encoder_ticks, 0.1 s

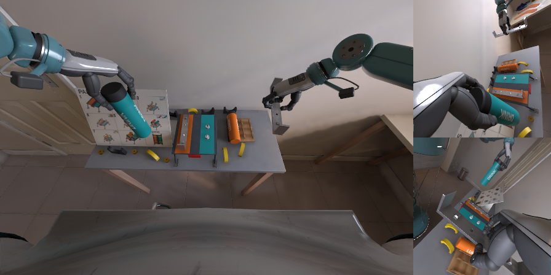R joints 96 60 -99 94 121 -59 -56, 462 -248 1082, 0 0 -100, 17 98 0, 15, tips 17 27 107, 18 67 107, 6 45 63. L joints 70 69 -47 126 87 -76 14, 402 242 1183, 0 0 -100, -76 65 0, 47, tips 16 -13 124, 24 -75 126, 6 -76 124. Torso joints 405. Base. Head 0 57. Camera 102 1 1448, 54 0 -84, 0 -100 0
3142,2728,920,3120,3427,1376,1411,15,17,27,107,18,67,107,6,45,63,2842,2836,1514,3484,3033,1187,2208,47,16,-13,124,24,-75,126,6,-76,124,405,0,0,2048,2049,2700

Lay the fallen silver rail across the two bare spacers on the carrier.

3143,2729,920,3122,3427,1376,1412,0,18,37,102,19,58,104,6,45,63,2844,2837,1515,3485,3035,1186,2208,32,18,-51,115,22,-56,121,6,-57,118,405,41,-3,2049,2049,2700
